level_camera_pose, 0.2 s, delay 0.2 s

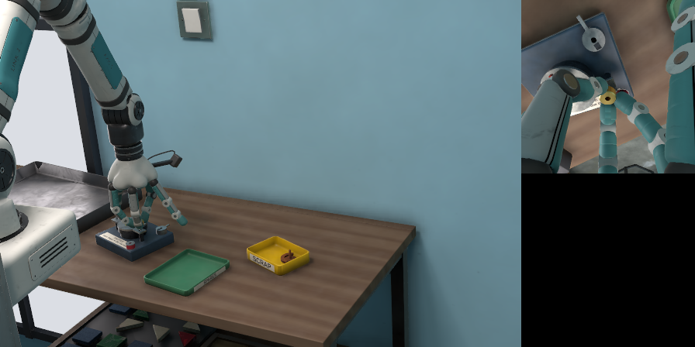R -326 774 1663, 0 100 -1, -53 0 -85, 13, tips 0 -15 146, 95 -31 143, 8 11 146, -8 11 146, -90 -29 145. Camera 852, -3 38 92, 100 8 0
R418694666500600499447500415013t500500500i500500500m500500500r500500500l500500500

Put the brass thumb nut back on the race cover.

R418695666500600499447500415000t500509495i504499496m497493496r505493496
